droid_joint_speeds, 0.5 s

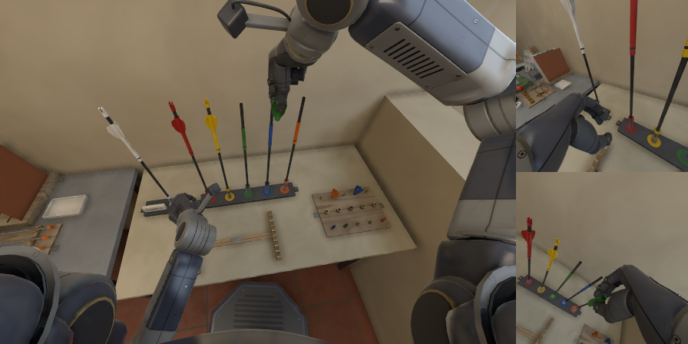R joints 23 107 -62 96 77 -99 61, 468 -28 549, 0 0 -100, 98 19 0, 5, tips 15 34 124, 24 54 126, 7 54 126, -10 43 56, -22 42 51. L joints -1 -20 -19 125 -47 -74 90, 386 213 217, 45 -10 -89, -42 -90 -12, 22, tips 16 -28 125, 24 -66 125, 7 -65 126, -10 -40 66, -21 -39 60. Torso joints 638. Base. Camera 106 2 790, 59 2 -81, 4 -100 0

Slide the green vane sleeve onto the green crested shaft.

[-0.58, 0.13, -0.27, -0.86, -0.12, 0.16, -0.27, 1.00, 0.002, 0.005, -0.002, 0.000, -0.002, 0.000, 0.000, 0.000, 0.000, 0.000, 0.000, 0.000, 0.000, 0.000, 0.000, 0.00, 0.00, 0.00, 0.01, 0.00, -0.01, 0.00, 0.76, 0.000, 0.000, 0.000, 0.000, 0.000, 0.000, 0.000, 0.000, 0.000, 0.000, 0.000, 0.000, 0.000, 0.000, 0.000, -0.001, 0.000, 0.000, 0.000]
